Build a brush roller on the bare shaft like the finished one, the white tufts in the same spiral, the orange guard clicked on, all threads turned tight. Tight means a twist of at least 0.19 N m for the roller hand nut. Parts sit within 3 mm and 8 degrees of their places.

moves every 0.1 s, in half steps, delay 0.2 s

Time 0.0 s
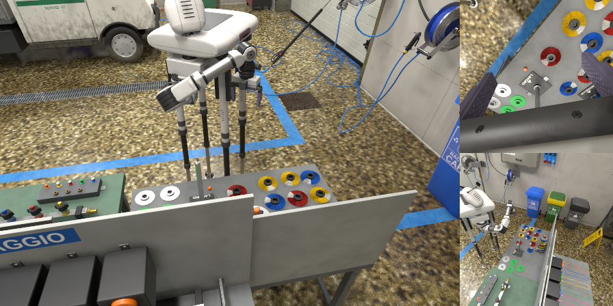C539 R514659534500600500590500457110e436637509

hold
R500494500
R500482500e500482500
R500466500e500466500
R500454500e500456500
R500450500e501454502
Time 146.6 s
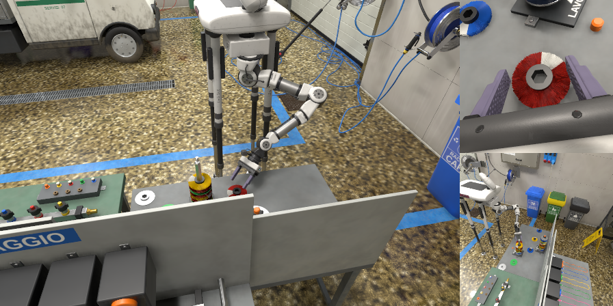C539 R503748494444561445430500571072e604676572

R498524496
hold
hold
R501500502500500500460
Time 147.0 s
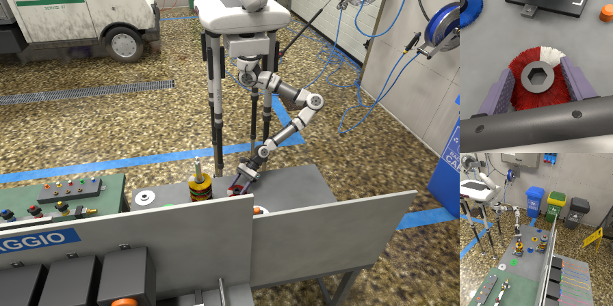C539 R501758491443561445430500571060e601683571

R500500500500500500460
R500500500500500500460
R500500500502500499490
R500500500500500500490
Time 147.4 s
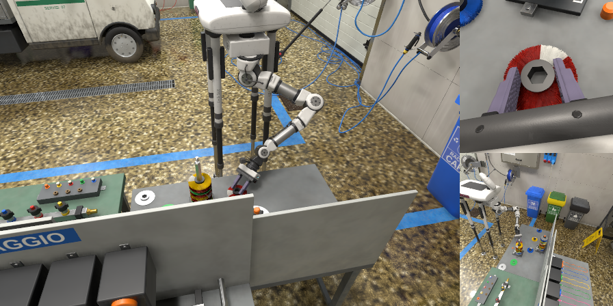C539 R501759491444561445430500571043e601683571

R500500500500500500490
hold
hold
hold
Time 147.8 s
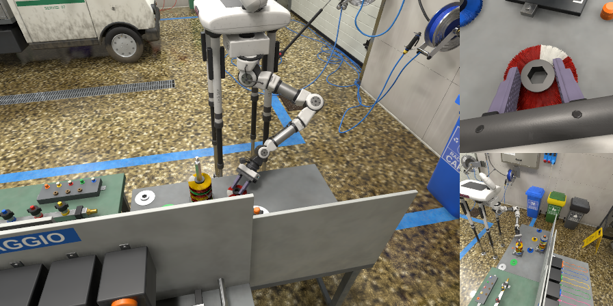C539 R501758491444561445430500571043e601683571

hold
R500480500500498500500
R499456498
R497432495500496500500e510464497
R494414492500492500500
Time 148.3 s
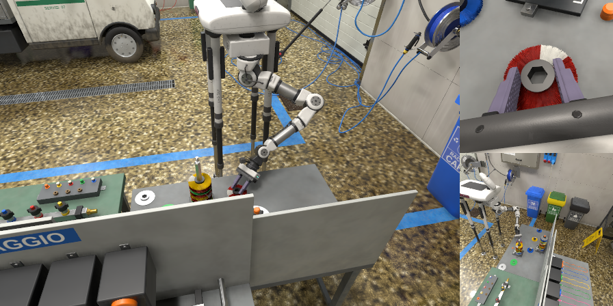C539 R501757491444562445430500571043e602682571

R489400487500490500500
R486394485500490500500
R483394484500490500500e498446479
R480394483500488500500e496452478
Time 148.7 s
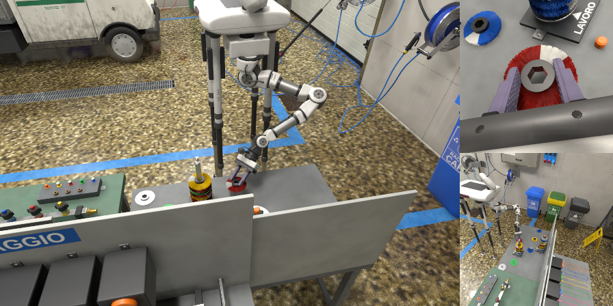C539 R500739490447562442426500567043e604672569

R479396484500486500500e490452471
R476396483500484500500e484448463
R471396483498484501500
R469396482498484501500
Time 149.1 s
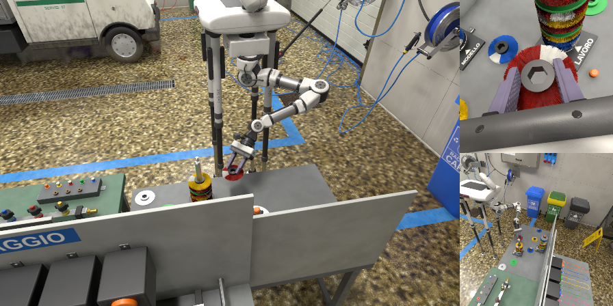C539 R496716486453562438420500560043e603660564

R467400483500482500500
R464400482499480498500
R458404479499476498500
R450410476500474500500
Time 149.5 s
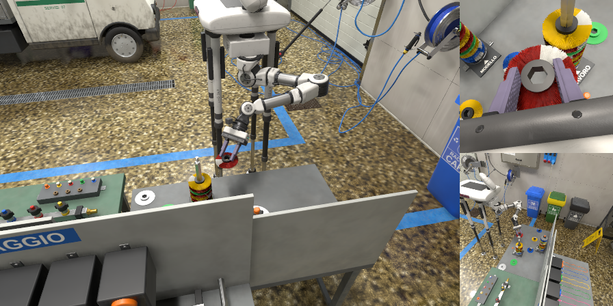C539 R489694483461562432413499550043e597648554

R437426469500472500500
R428444462500470500500
R421472459498476501500
R427496461497482499500
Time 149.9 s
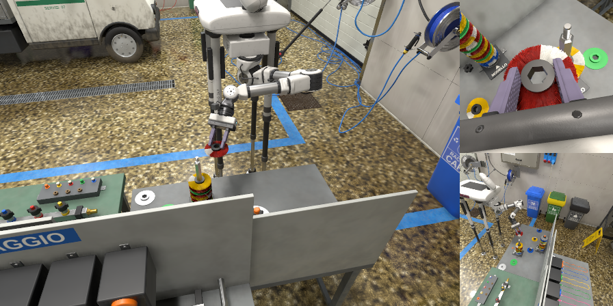C539 R480676478473562427406500535043e582634540

R445508467499488498500
R464510478500494500500
R481508489
hold
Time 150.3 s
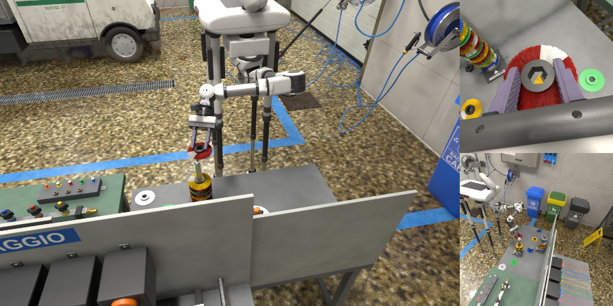C539 R463672469486562423402500518043e562631526

hold
hold
R502502495
R504508489500502500500
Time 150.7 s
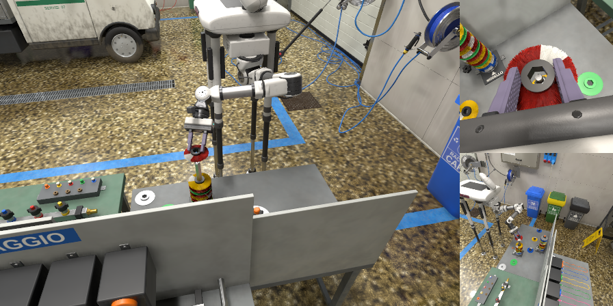C539 R461673468486562423401500517043e559631524

R502520490
R500530496
R500534500
R501532502
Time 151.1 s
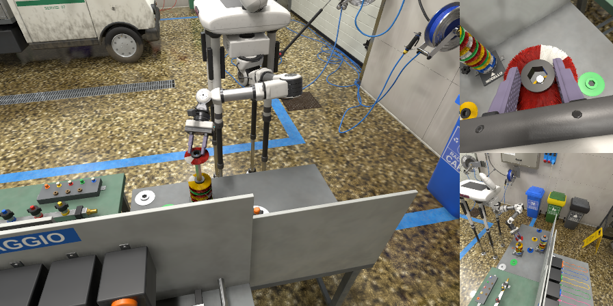C539 R461676466486562423402500518043e560633524

R500528500
R500526500
R500536500e498512496
R501552502
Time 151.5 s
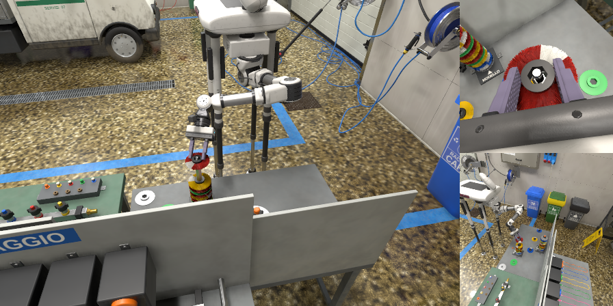C539 R461682466486562423402500518043e559637523

R501570502
R501582502
R501574502
R501556502
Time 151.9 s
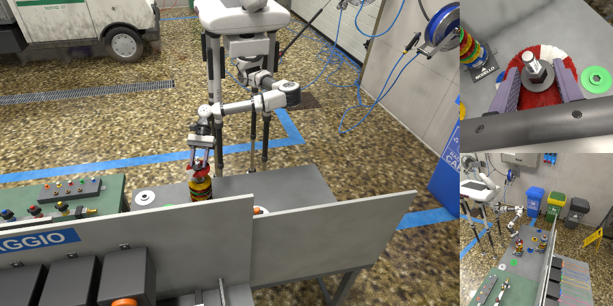C539 R461695466485561422402500518043e559642522

R501534502
R501518502500500500529
hold
R501498502
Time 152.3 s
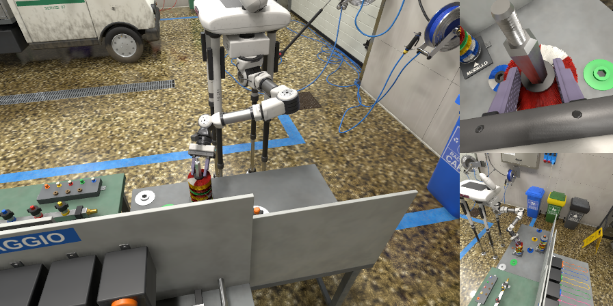C539 R461706466486561422402500518043e558649520

hold
hold
hold
hold
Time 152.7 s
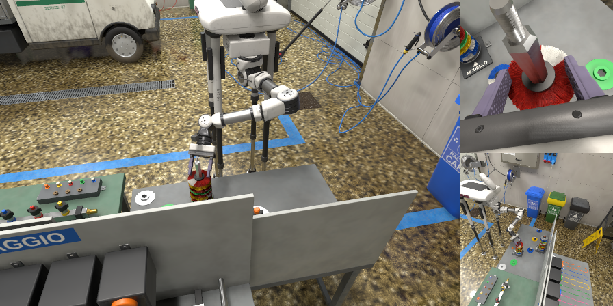C539 R461706466486561422402500518072e558650520

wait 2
R502492517
R501484538
R492482560
R479488575500502500500e479488493
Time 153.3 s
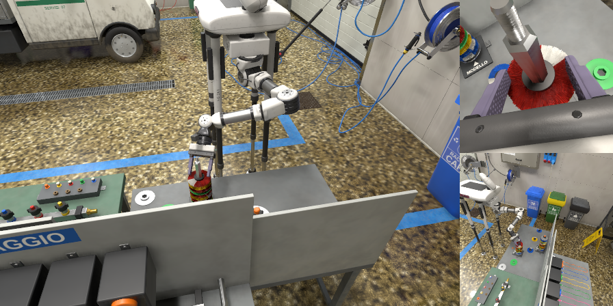C539 R461705468486561422402500518072e558649521

R461506578
R443528569500504500500
R430550548502504499500
R425564529502504499500
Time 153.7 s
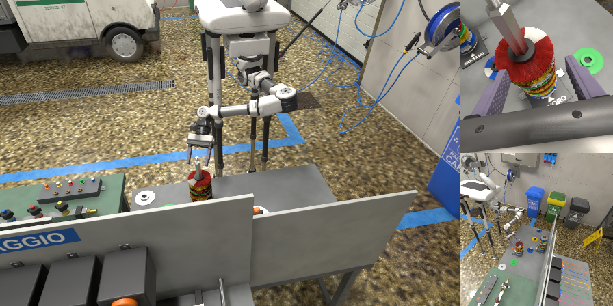C539 R457703482485561422402500519072e554648519

R427572505
R431576488500504500500
R436578471
R442576460500504500500
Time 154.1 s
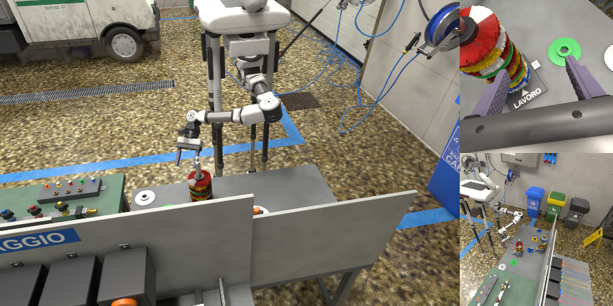C539 R442716489483562423402500522072e537657514

R446574451500504500500
R452572444501504502500
R460564442501504502500e462530504
R468554445498504501500
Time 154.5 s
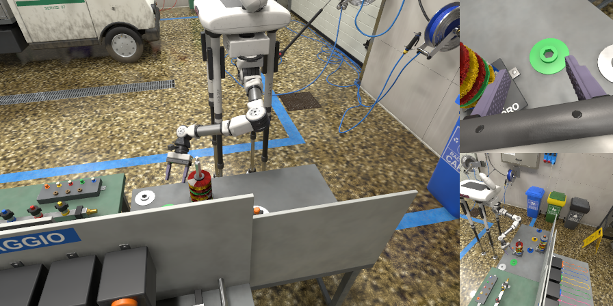C539 R429732481481562424403501524072e525667513

R478540455
R487528469500502500500
R496512482
R499504494
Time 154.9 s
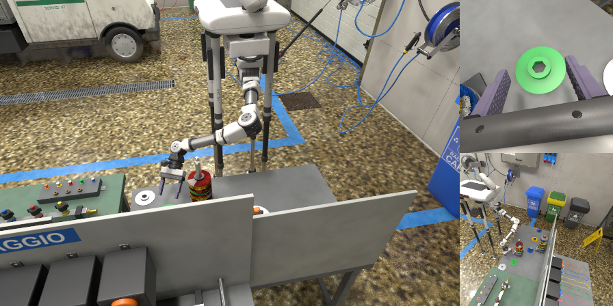C539 R421745470480561424403500526072e517674514

hold
hold
R498518483500500500488
R496538469
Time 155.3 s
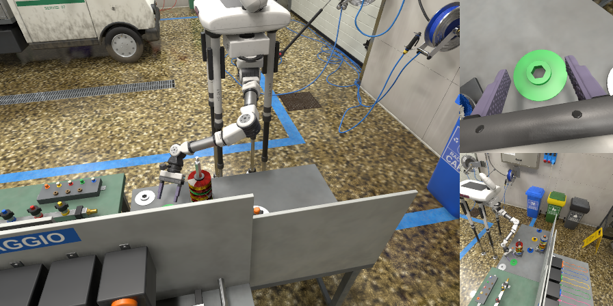C539 R421746468479562424404500527072e516674514

R496550470
R499548480
R499538489
R498524496
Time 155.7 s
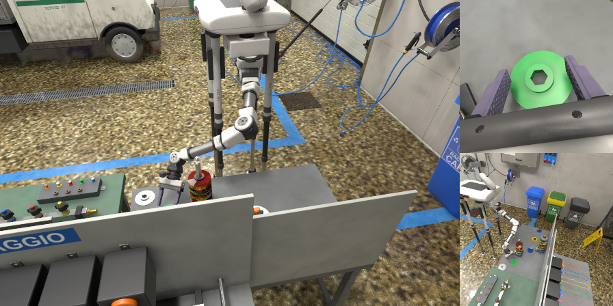C539 R420753463480562424404500526071e514678515

R500510500
hold
hold
R500500500501500502460
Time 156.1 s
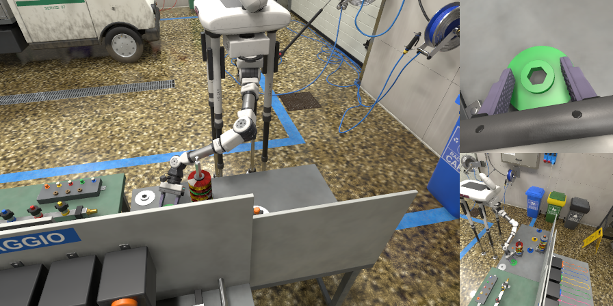C539 R420759462479562424404500527060e512682516

R500500500501500502460
R500500500500500500460
hold
hold
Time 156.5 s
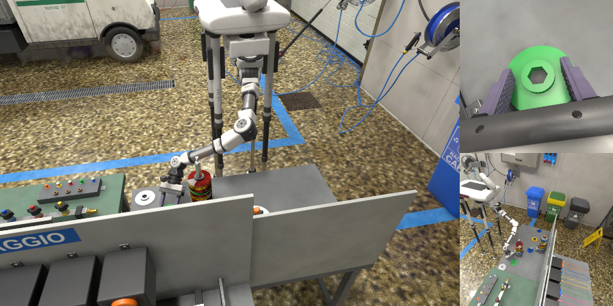C539 R420759462479562424404500527060e513682516

R500500500500500500460
R500500500500500500490
R500500500500500500490
R500500500500500500490
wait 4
R500480500
R500456500
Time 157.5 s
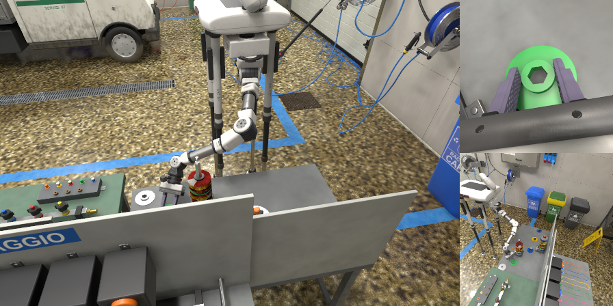C539 R420759462479562424404500527043e513682516

R503430501e516454487
R504414504e518446487
R507402505e522436487
R508396507
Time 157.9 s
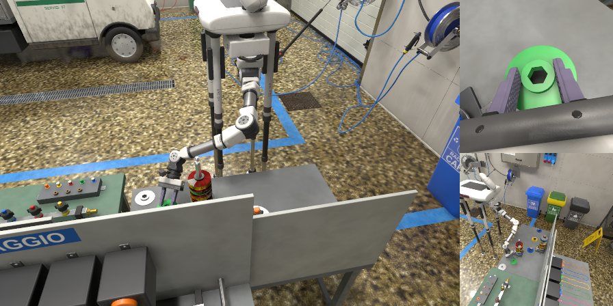C539 R420748462479561424404500527043e515677515

R511392508
R513392507500498500500
R515394508
R519394506
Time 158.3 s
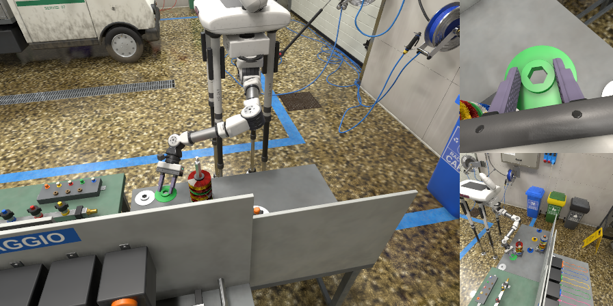C539 R422725464479562424404500527043e520663512

R523394506e529436504
R525396505e530432507
R531398504500498500500
R539400503
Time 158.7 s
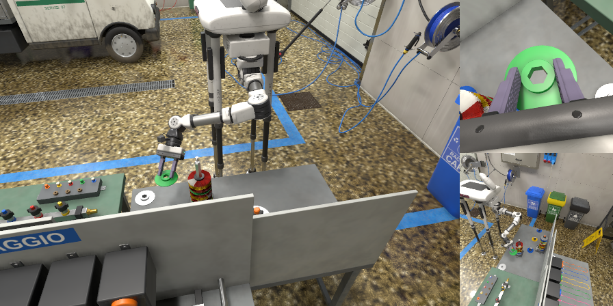C539 R427702466479562424403500526043e527650513

R548404503
R557410503
R571424503
R583442501500498500500
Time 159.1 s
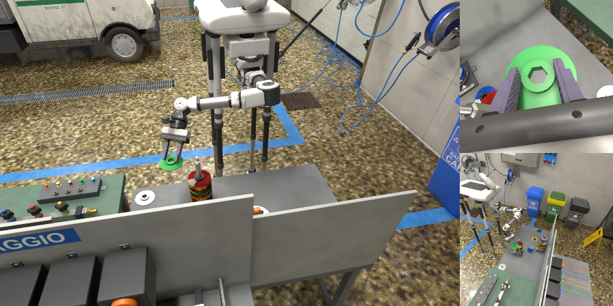C539 R434684467480562424403500525043e536638515

R588472501e581480533
R582498504e574492532
R563514504
R539518503
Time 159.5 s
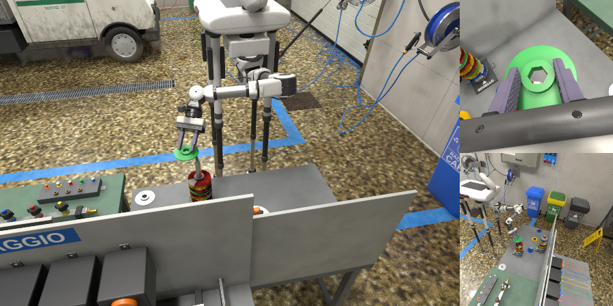C539 R451671467480562424403500525043e553631522

R519512502
hold
hold
hold
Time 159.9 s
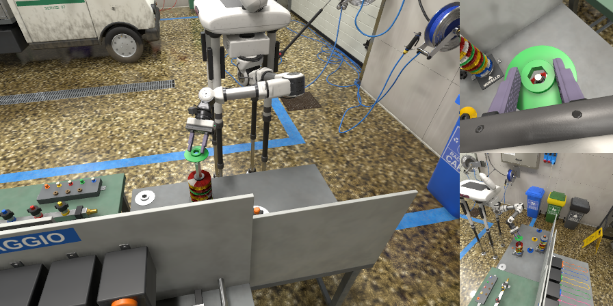C539 R461674468480562424403500525043e562632526

R501504493
R501510488
R500520491
R500530496
R500534500
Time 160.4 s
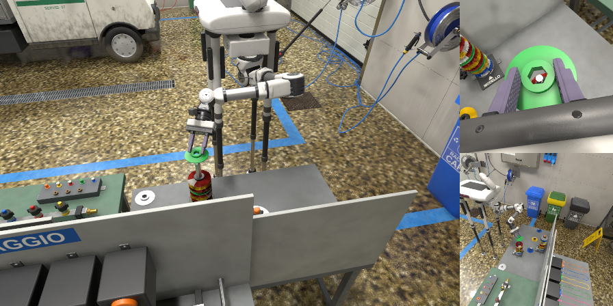C539 R461674467481562424403500524043e562633525

R500534500
R498528501
R498526501
R501532502
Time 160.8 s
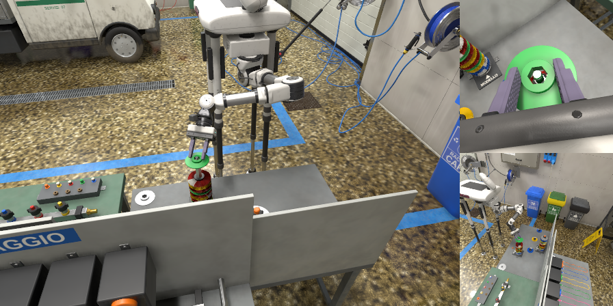C539 R461682466481562424403500524043e562637524

R500542500
R500556500
R500564500500498500500e491530491
R500560500
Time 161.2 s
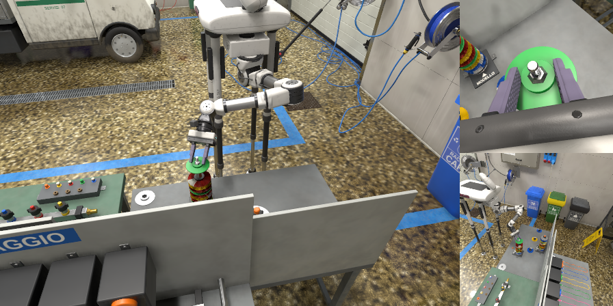C539 R461689466481562424403500525043e562641523

R500544500
R500528500
R500516500500500500529
R500504500
